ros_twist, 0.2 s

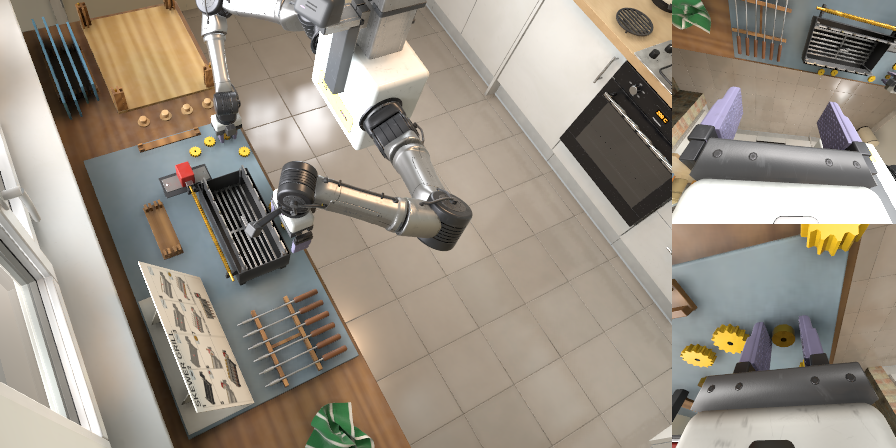R 325 -264 850, 0 0 -100, -100 0 0, 37. L 438 395 1392, 0 0 -100, 0 -100 0, 94. Base. Camera 757 857 2454, -34 -35 -87, -87 46 16

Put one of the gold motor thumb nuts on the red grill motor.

right_twist: {linear: {x: 0.000, y: -0.002, z: -0.003}, angular: {x: 0.00, y: 0.00, z: 0.00}}
right_gripper: {position: 0.001}
left_twist: {linear: {x: 0.000, y: 0.000, z: 0.000}, angular: {x: 0.00, y: 0.00, z: 0.00}}
left_gripper: {position: 0.094}
cmd_vel: {linear: {x: 0.000, y: 0.000}, angular: {z: 0.00}}
